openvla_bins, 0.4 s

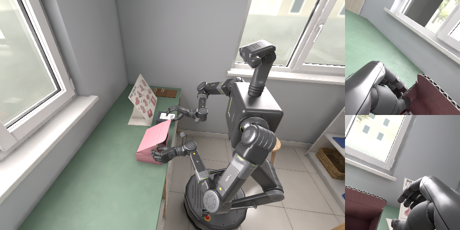R -19 15 1095, -81 48 34, -57 -79 -24, 31, tips 15 24 124, 21 70 125, 4 70 125, -12 70 122, -27 72 109. L -112 212 950, -84 -6 54, 51 -43 75, 0, tips 14 -37 124, 20 -52 126, 4 -51 124, -12 -51 121, -28 -50 109. Base. Camera 1611, 3 -79 -61

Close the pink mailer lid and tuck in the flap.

128 126 121 183 123 125 83 128 128 128 128 128 128 128 128 128 128 128 128 128 128 128 128 128 128 128 128 128 0 128 128 128 128 128 128 128 128 128 128 128 128 128 128 128 128 128 128
